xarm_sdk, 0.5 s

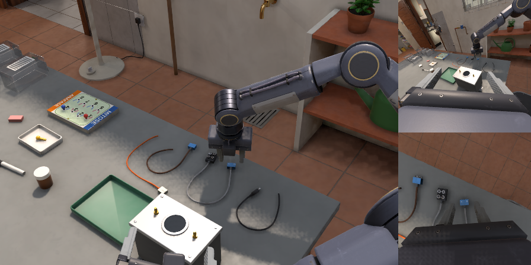R 624 -45 45, 14 -22 -97, -83 -55 0, 46. L 372 407 336, 64 -71 -30, -77 -56 -31, 110. Camera 41 663 903, 54 -55 -64, -74 -67 -5
right.set_servo_cartesian([623.8, -45.3, 45.3, 180.0, -15.1, -56.5])
right.set_gripper_position(353)
left.set_servo_cartesian([372.0, 406.6, 336.4, -133.6, -64.3, -97.6])
left.set_gripper_position(850)

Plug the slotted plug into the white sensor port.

right.set_servo_cartesian([625.3, -45.9, 17.9, 179.9, -15.1, -56.4])
right.set_gripper_position(263)
left.set_servo_cartesian([372.1, 406.5, 336.4, -133.5, -64.2, -97.7])
